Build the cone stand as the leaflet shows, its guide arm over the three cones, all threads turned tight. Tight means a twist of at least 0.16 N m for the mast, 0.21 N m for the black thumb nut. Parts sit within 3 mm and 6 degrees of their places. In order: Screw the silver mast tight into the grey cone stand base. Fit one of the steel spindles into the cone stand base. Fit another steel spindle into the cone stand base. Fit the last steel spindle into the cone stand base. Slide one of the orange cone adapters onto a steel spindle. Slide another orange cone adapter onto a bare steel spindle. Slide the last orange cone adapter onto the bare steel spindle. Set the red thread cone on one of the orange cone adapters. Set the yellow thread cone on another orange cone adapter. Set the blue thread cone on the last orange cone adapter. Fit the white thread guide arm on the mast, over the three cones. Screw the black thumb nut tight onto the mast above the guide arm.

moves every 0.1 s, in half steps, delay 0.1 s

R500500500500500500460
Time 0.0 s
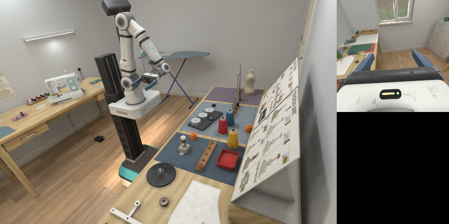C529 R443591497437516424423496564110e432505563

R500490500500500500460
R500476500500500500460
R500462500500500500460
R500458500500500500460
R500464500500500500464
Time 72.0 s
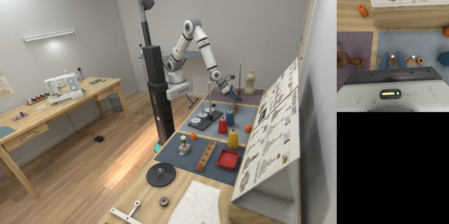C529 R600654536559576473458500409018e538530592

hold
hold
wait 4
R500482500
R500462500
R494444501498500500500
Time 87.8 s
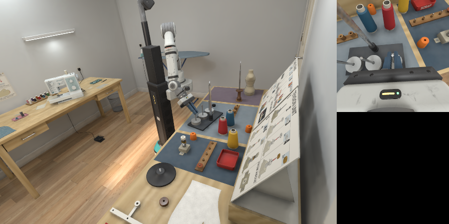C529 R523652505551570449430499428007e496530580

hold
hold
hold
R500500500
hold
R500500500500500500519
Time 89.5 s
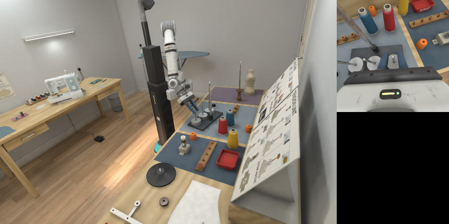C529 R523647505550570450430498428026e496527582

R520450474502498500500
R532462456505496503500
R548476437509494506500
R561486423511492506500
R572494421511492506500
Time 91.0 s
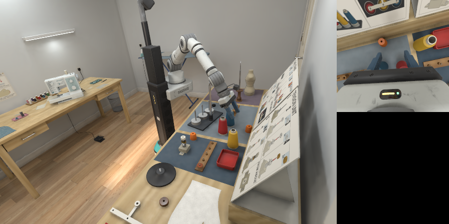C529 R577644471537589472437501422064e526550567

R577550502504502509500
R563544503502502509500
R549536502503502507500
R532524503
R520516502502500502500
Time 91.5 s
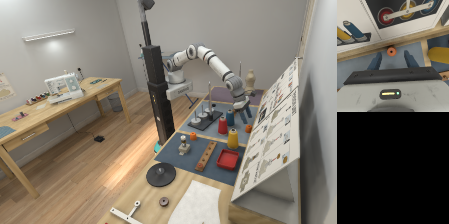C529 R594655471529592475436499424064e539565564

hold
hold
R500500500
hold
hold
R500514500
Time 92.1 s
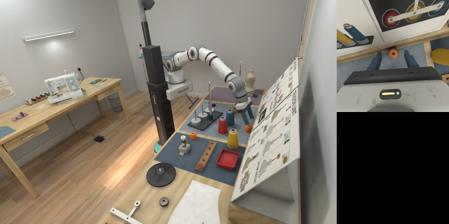C529 R596657471528593475436499423064e541568564

R500528498
R501546496
R501552496
R500552498
R500544498
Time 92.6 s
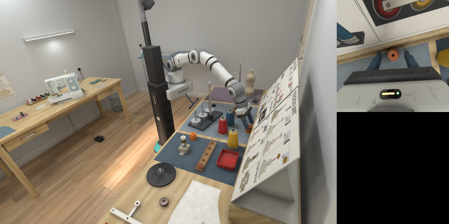C529 R596666471528593475436499423064e542573562

R500530498
R500518498
R500508500
hold
hold
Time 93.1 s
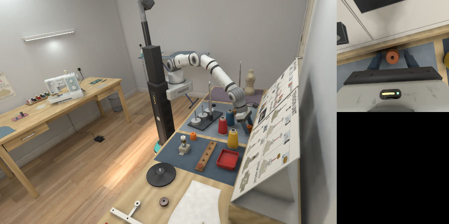C529 R596672470528593475436499423064e542578561

R500498500500500500460
R500500500500500500460
R500500500500500500460
R500500500500500500460
R500498500500500500460
R500500500500500500461
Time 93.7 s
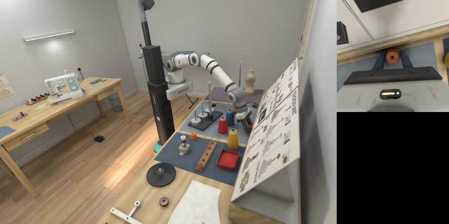C529 R596672470528593475436499423039e542578561

hold
hold
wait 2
R500480500
R498456502
R485428503
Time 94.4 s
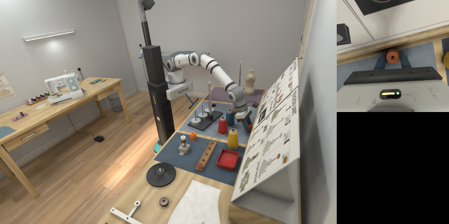C529 R596670470528593475436499423037e542578561

R466414505500500498500
R445408507503500497500
R430410512
R419418513503500497500
R413424516503500497500
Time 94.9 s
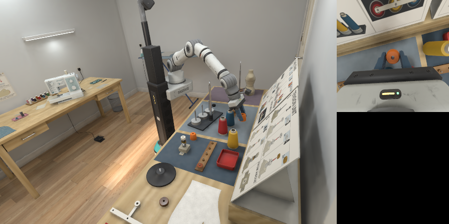C529 R584649472530592476436501423037e535560565

R402436520
R397448523504500499500
R392464528504502499500
R389474530
R390486538
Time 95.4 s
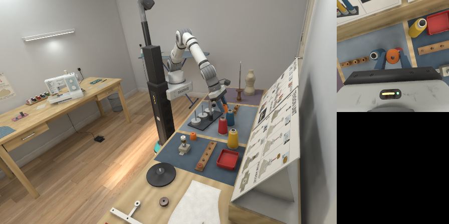C529 R559635478532592477435504424037e520542571

R394490547502502500500
R399496560500502500500
R407498570500504502500
R413502580497504503500
R421506583497504503500
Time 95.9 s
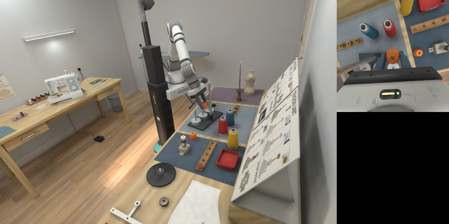C529 R533634492531592476433504426037e507529581

R427512585497504503500
R434516578499504504500
R447518566499504506500
R459518550
R472516535
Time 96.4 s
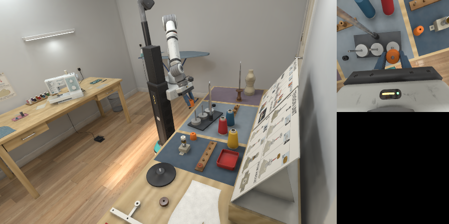C529 R516637511528592473431499428037e500519594

R483510523502500502500
R492506510
hold
R500500500
hold
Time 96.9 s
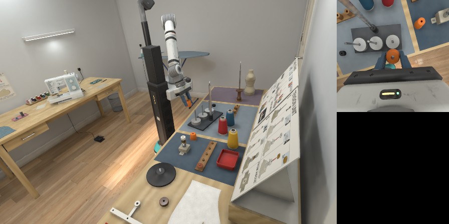C529 R513639515526593473431499428037e498518596

hold
hold
R513502486
R526504475
R539508463
R543510460
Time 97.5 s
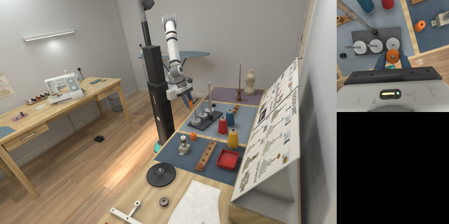C529 R516640512526593474431499428037e499519594

R533514468
R521518480
R508520491
R502524498
R502540500
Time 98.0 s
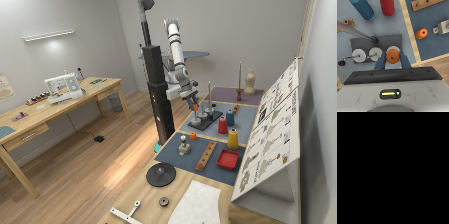C529 R522644506526593473431499428037e503523588

R500556500
R500566500
R500566502
R500556502
R500542500
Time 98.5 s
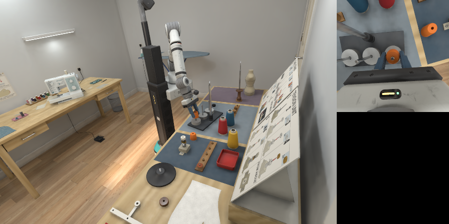C529 R522659506526593474431499428037e503530580

R500524500
R500514500
hold
hold
hold
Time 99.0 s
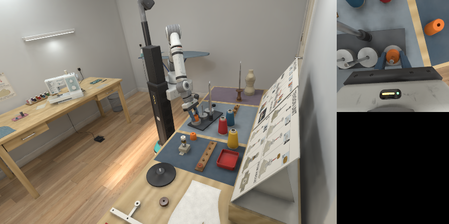C529 R522664506526593473431499428037e504534576

R502500502500500500517
hold
hold
hold
hold
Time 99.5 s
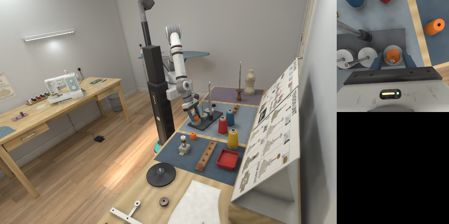C529 R522664506526593473431499428054e504534576

hold
R500480500
R500460500
R500434500498502500500
R500420500495502497510
R506418499491504496500
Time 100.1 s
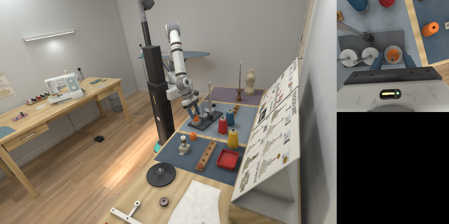C529 R522657506526593473430499428054e503530580

R513430505489506496500
R531442519489510496500
R550450535487514495500
R569460552487516495500
R584470559487516495500
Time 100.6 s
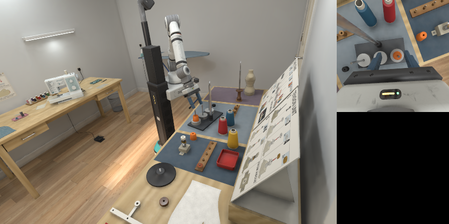C529 R528639509528588462425495434064e505519594

R592482558491516496500
R597488555493516496500
R599494544495516497500
R601496534497516497500
R606498523498514498500
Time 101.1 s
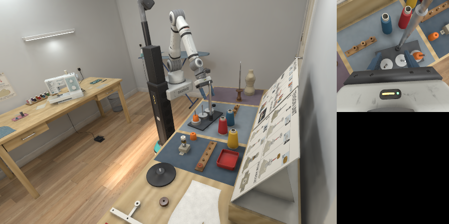C529 R551634523524584451416492446064e515513607

R611496516498514498500
R614494510500514500500
R612494510502514500500
R611492507504514499500
R611490505506514499500
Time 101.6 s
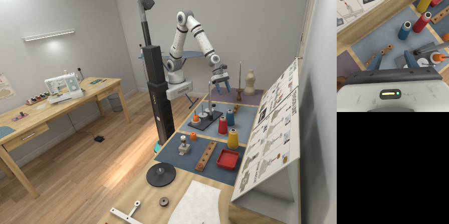C529 R579634527518583447410493457064e530517608

R613488506506512501500
R613490508508512502500
R610490509508512502500
R610492511510512500500
R611498518508510502500
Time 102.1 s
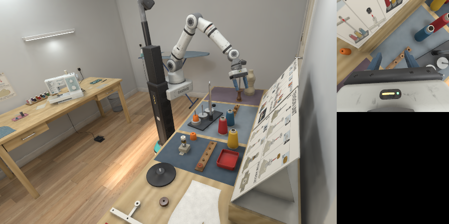C529 R607631529511586451406494467064e545524607

R609504525508510502500
R605514535504510501500
R601524542502510498500
R597536543498508498500
R596544539497506497500
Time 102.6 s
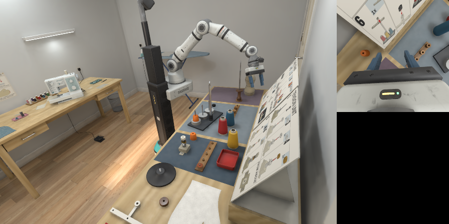C529 R634633537506589455403494476064e562537608

R594554528495506495500
R594558520495506495500
R587560506493506492500
R579558496493504494500
R564552487493502494500
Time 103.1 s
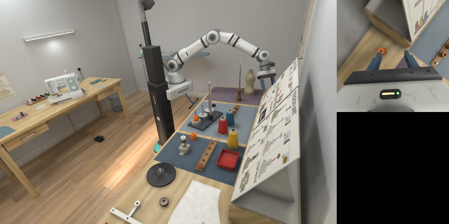C529 R658646543506587451402497482064e578556609

R550542486493502494500
R533528489
R520516492497500497500
R511508494498500498500
hold
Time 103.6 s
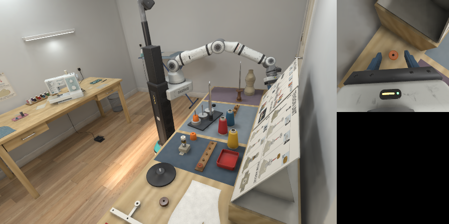C529 R670656541508585447401499484064e586573608

hold
hold
hold
R498512498
R498528498
R499548496
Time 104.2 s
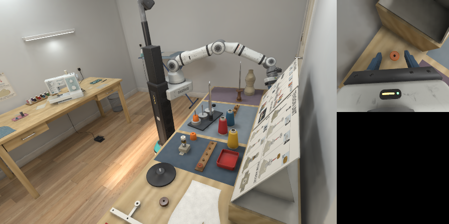C529 R670657540509584447401500484064e586574608

R499554496
R499552496
R499542496
R498530498
R498518498
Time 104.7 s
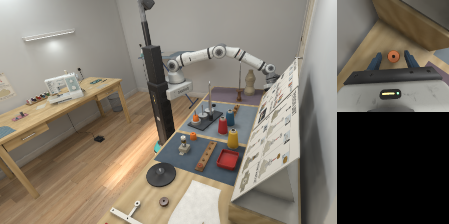C529 R670669539509584447401500484064e588582607

R500508500
R500504500
hold
R500500500500500500460
R500498500500500500460
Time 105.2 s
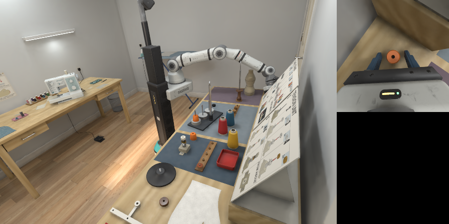C529 R670672539509584447401500484064e588584606

R500500500500500500460
R500500500500500500460
R500500500500500500460
R500498500500500500460
hold
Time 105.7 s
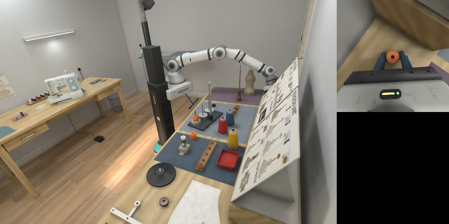C529 R670672539509584447401500484039e588584606

hold
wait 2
R500482500
R500460502
R501434515500498500500
R505422532500494500500
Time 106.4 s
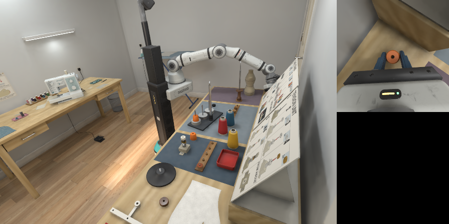C529 R670667539509584447401500484038e588581607

R511418555502492500500
R511420574502490502500
R512426588502488502500
R510432596502486502500
R509436600502484502500
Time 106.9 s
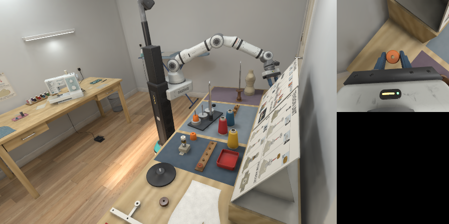C529 R673647556513585448403500475038e585563615

R505440599502484502500
R503444603500486500500
R498448604500486500500
R493452607500484500500
R489456608502484500500
